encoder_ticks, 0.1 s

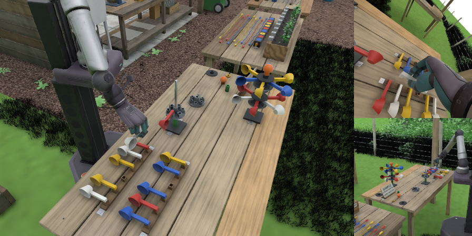R joints 65 31 14 109 59 19 -88, 415 -342 171, 3 5 -100, 94 -33 1, 7, tips 15 35 124, 23 56 125, 5 56 125, -10 43 55, -22 42 51. Torso joints 686. Base. Camera 689 -953 827, -15 73 -66, 97 22 2
2793,2403,2205,3292,2720,2264,1045,7,15,35,124,23,56,125,5,56,125,-10,43,55,-22,42,51,686,0,0,2048

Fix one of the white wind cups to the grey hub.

2772,2404,2218,3270,2667,2338,1009,0,16,54,117,21,47,122,5,47,121,-10,44,55,-21,42,51,687,0,0,2048
